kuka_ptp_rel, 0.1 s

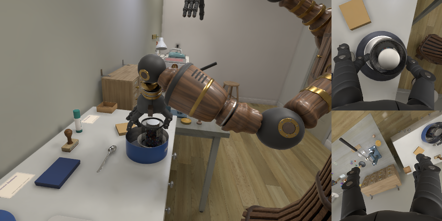R joints 111 -22 6 8 -115 -66, 666 28 1346, 0 0 -100, 0 100 0, 126, tips 0 -75 145, 23 74 147, 0 74 147, -23 74 147. L joints 31 35 77 -128 101 -152, 618 425 961, 19 -33 -93, -86 -50 0, 77, tips 0 51 145, 23 -88 141, 0 -44 147, -23 -78 145. Torso joints 805. Camera 297 905 1274, 45 -80 -40, -86 -51 7

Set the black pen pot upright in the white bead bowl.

R: PTP_REL {A1 -0.05, A2 0.00, A3 0.08, A4 -0.02, A5 -0.04, A6 0.01}
L: GRIP(95.8)
L: SET_thumb({thumb_x 0.0, thumb_y 3.8, thumb_z 0.0})
L: SET_index({index_x 0.0, index_y -4.1, index_z -2.4})
L: SET_middle({middle_x 0.0, middle_y -5.6, middle_z -0.1})
L: SET_ring({ring_x 0.0, ring_y -8.0, ring_z -4.5})
